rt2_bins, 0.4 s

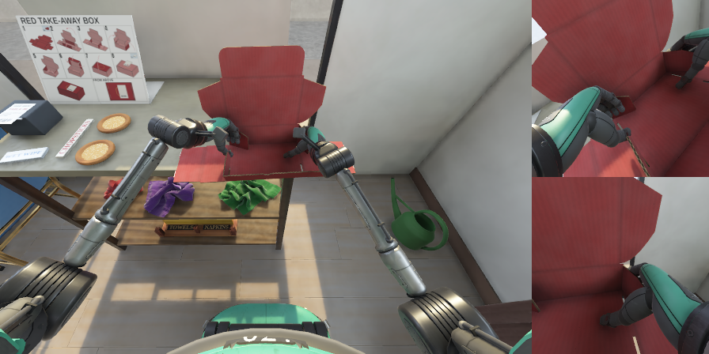R 613 -93 844, 44 48 -76, 88 -41 25, 81, tips 24 -1 125, 21 97 125, 4 95 125, -12 92 122, -28 92 108. L 577 101 870, 16 -28 -95, -94 27 -23, 34, tips 15 -22 124, 21 -70 125, 4 -71 125, -12 -73 122, -27 -75 109. Base. Head 0 45. Camera 132 0 1287, 62 0 -79, 0 -100 0

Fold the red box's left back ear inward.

0 128 128 128 128 128 128 32 128 126 128 128 129 128 128 128 128 128 128 128 128 128 128 120 150 128 113 145 136 156 128 128 128 128 127 128 128 127 128 128 128 128 128 128 128 128 128 128 128 128
